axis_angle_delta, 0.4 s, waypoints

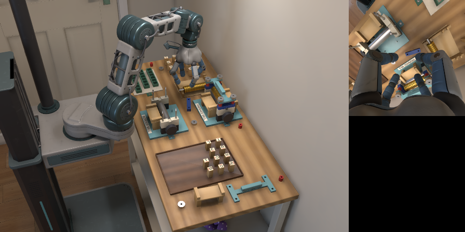R 521 81 168, -5 -6 -100, 99 12 -6, 65, tips 0 -42 157, 42 0 158, 0 42 158, -42 0 157. Base. Camera 73 -1135 1141, 23 70 -68, 95 -31 0

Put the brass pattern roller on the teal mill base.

position: 6.8 8.2 -2.5; rotation: 0.11 -0.05 0.99 32.7; gripper: 6.5; thumb: 0.0 0.0 0.0; index: 0.0 0.0 0.0; middle: 0.0 0.0 0.0; ring: 0.0 0.0 0.0
base: 0.0 0.0 0.0
